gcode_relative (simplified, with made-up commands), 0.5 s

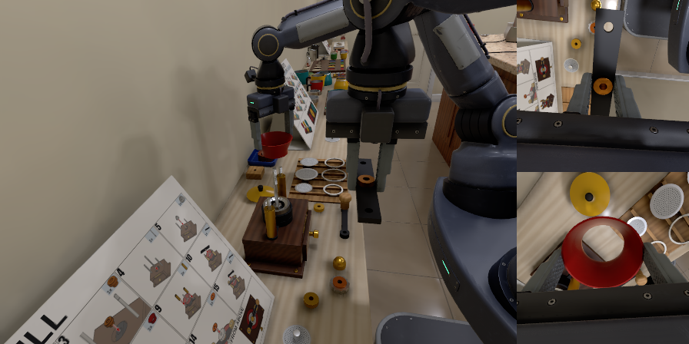R 553 -131 991, 0 0 -100, -62 -79 0, 92. L 355 168 1062, 0 0 -100, -100 -1 0, 26. Base. Camera 394 531 1285, 26 -83 -50, -96 -25 -9

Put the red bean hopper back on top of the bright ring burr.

T1 G91 G1 X-24.8 Y118.9 Z58.9 A-0.1 B0.1 C-16.7 S84.5
T2 G91 G1 X-0.1 Y0.7 Z-0.1 A0.0 B0.0 C0.0 S14.7
